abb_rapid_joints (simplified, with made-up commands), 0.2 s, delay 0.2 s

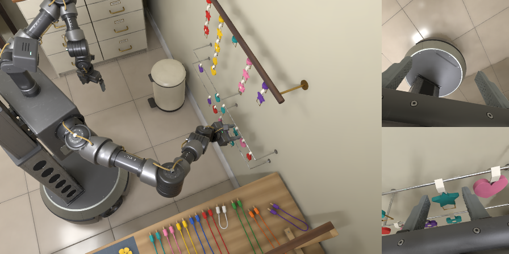R joints 101 74 -122 98 -15 -38 -65, 638 -607 793, 82 -33 -47, -37 -93 0, 57. L joints 114 10 -117 141 -58 -1 -122, 331 121 745, 0 0 -100, 39 -92 0, 110. Torso joints 528. Base. Camera -25 -883 2085, 36 30 -88, 70 -71 4
T_ROB_R: MoveAbsJ [101.3,74.4,-122.1,98.0,-15.4,-38.3,-65.2], v10, fine, tool0;
T_ROB_R: g_MoveTo 56.6;
T_ROB_L: MoveAbsJ [114.3,9.8,-116.9,140.9,-57.6,-0.9,-122.0], v10, fine, tool0;
T_ROB_L: g_MoveTo 110.0;
Set_torso [528.3];
Set_base [0.0,0.0,0.0];

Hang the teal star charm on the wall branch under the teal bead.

T_ROB_R: MoveAbsJ [100.9,73.8,-121.9,97.0,-15.1,-37.8,-65.1], v20, fine, tool0;
T_ROB_R: g_MoveTo 42.6;
